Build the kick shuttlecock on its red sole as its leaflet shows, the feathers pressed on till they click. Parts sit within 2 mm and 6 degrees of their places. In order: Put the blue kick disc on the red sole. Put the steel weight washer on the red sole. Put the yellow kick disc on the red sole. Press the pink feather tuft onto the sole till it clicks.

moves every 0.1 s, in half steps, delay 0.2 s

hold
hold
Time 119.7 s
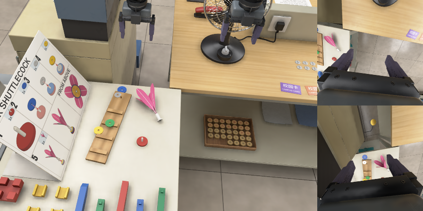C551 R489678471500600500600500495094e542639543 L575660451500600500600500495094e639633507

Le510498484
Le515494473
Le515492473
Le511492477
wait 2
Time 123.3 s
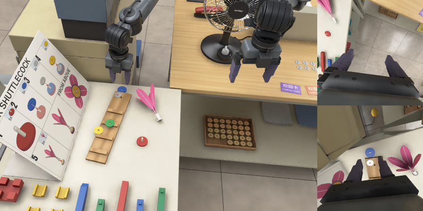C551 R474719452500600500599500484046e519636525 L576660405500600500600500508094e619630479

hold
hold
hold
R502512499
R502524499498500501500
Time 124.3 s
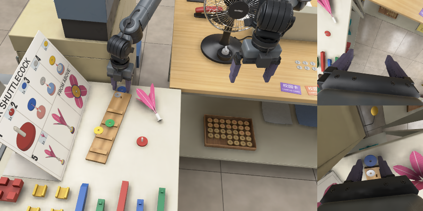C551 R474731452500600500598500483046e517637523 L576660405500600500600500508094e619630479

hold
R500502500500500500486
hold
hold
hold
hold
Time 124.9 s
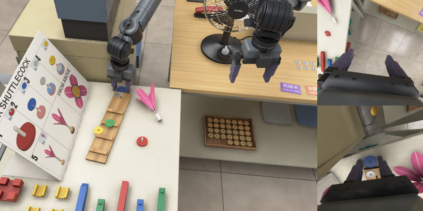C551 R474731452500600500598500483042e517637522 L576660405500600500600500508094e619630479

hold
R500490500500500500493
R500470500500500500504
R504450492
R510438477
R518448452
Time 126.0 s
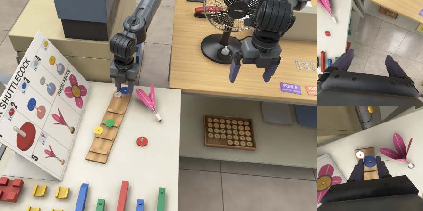C551 R480718437500600500598500483037e513638518 L576660405500600500600500508094e619630479

R539494401
R539494401
R538494403
R535494406
R529494421
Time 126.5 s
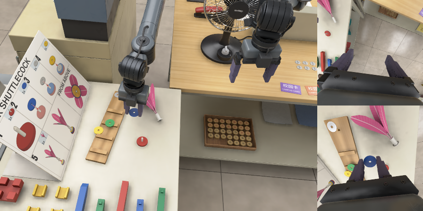C551 R491716409500600500598500483037e508639495 L576660405500600500600500508094e619630479

R522494444
R514498469
hold
hold
hold
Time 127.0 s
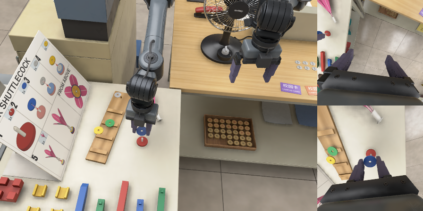C551 R498715391500600500598500483037e508635477 L576660405500600500600500508094e619630479

hold
hold
R502518499
R502536499
R502540499
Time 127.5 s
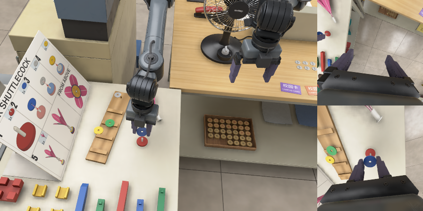C551 R498715391500600500598500483037e508635477 L576660405500600500600500508094e619630479

R502536499
R500532500
R500526500
R499524498
R500524500500500500510
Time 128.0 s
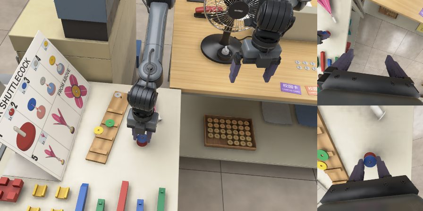C551 R498726391500600500598500483037e508633472 L576660405500600500600500508094e619630479

R500514500500500500509
hold
hold
hold
hold
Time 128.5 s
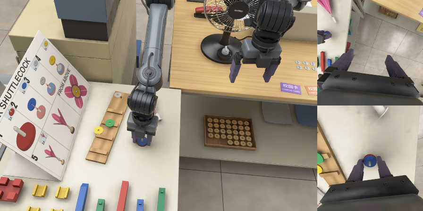C551 R498729390500600500598500483046e508632469 L576660405500600500600500508094e619630479

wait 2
R500478500
R500454500
R500428503
R498416507
R487430528500498500500
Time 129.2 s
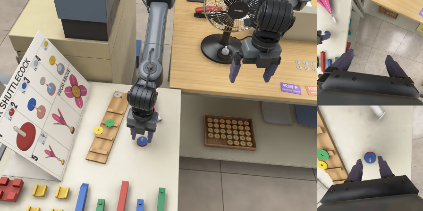C551 R498722391500600500598500483046e508633473 L576660405500600500600500508094e619630479

R474456554500494500489
R461480579503492500500
R454496590503492500500
R450502595500492500500
R451502600500492500500
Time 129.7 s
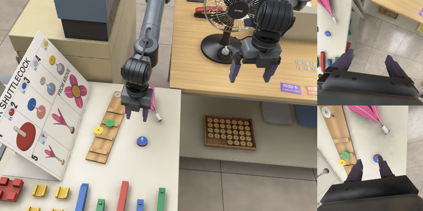C551 R492709404500600500599500487042e506638489 L576660405500600500600500508094e619630479

R451502600500490500500
R452500597500490500500
R452502594501492502500
R455510592501492502500
R463534575502494499500
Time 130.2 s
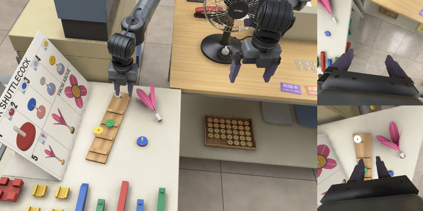C551 R478709430500600499600500495035e510639512 L576660405500600500600500508094e619630479

R474554551502496499500
R486554524
R495542509
R498522501
hold
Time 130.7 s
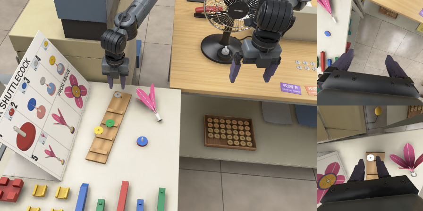C551 R471720445500600500600500500035e515638520 L576660405500600500600500508094e619630479

R502500499
hold
R500500500
hold
R500508500
R500522500
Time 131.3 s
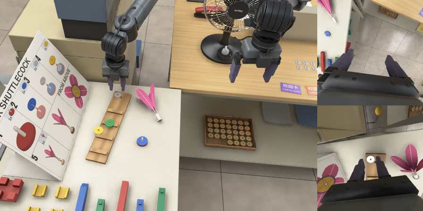C551 R471721445500600500600500500035e514638520 L576660405500600500600500508094e619630479

R499530498
R499530498
R500524500
R501516502
R500508500
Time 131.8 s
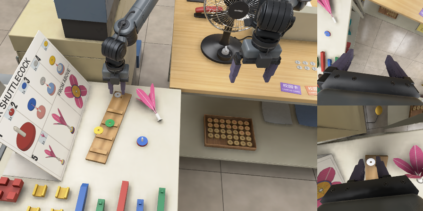C551 R471727445500600500600500500035e513638518 L576660405500600500600500508094e619630479

hold
R500504500498500501486
hold
R501504502500500500500
hold
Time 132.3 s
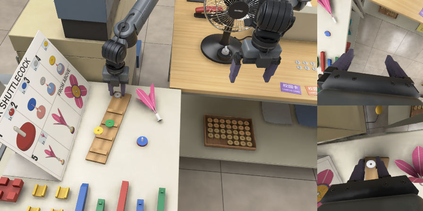C551 R471729445500600500600500500035e512638517 L576660405500600500600500508094e619630479

hold
hold
R501490502
R501468502500500500493
R508452484500500500504
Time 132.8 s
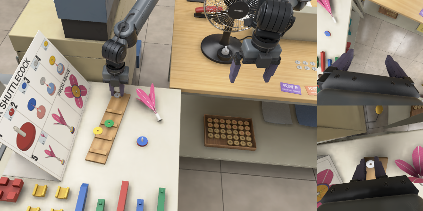C551 R471729445500600500600500500026e512639517 L576660405500600500600500508094e619630479

R521450458500504500500
R534460430500506500500
R543478413500508500500
R548490403502508499500
R549494400500510500500
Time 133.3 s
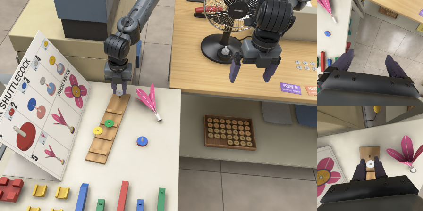C551 R475718437500600499600500497026e512639516 L576660405500600500600500508094e619630479

R549494400500510500500
R550494402500508500500
R550492402499508498500
R547492404499508498500
R541494419500508500500
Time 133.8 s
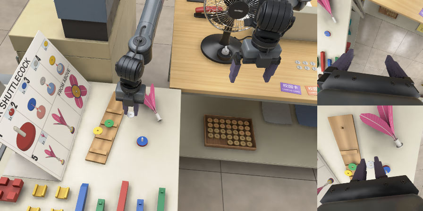C551 R489717410500600500599500489025e507639495 L576660405500600500600500508094e619630479

R530494441498506501500
R518496468
R507500489
hold
hold
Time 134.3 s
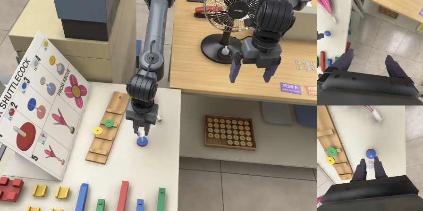C551 R498715391500600500599500483025e508635477 L576660405500600500600500508094e619630479

hold
hold
R503516508
R504532515
R505540516
R503538510e511496491
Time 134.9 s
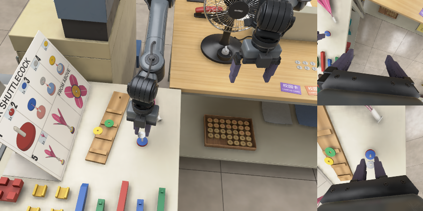C551 R498717392500600500599500483025e508635477 L576660405500600500600500508094e619630479

R501530502500500500500e508492484
R500522500e502494486
R497522500e497496487
R500524500500500500510
R500514500
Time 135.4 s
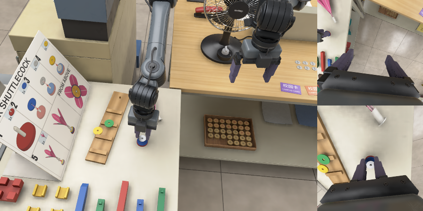C551 R499726393500600500599500483025e510633475 L576660405500600500600500508094e619630479

hold
R500500500
hold
hold
R500480500
R496460501
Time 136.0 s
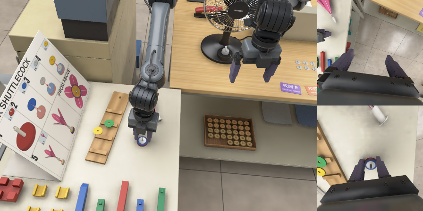C551 R499729393500600500599500483035e510633473 L576660405500600500600500508094e619630479

R480456503
R457462506500500500507
R429478510
R410496512
R404506514
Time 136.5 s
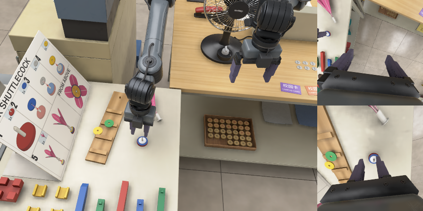C551 R494720394500600500599500483035e508635478 L576660405500600500600500508094e619630479

R403508513
R406508513
R413504513
R433504509
R458504508 L500500500
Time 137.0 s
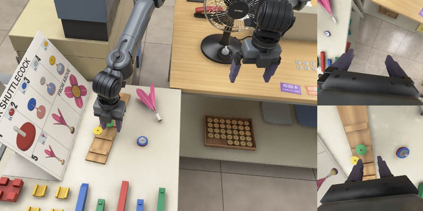C551 R469721398500600500599500483042e499634477 L576660405500600500600500508094e619630479

R480502503
hold
hold
hold
R499512498
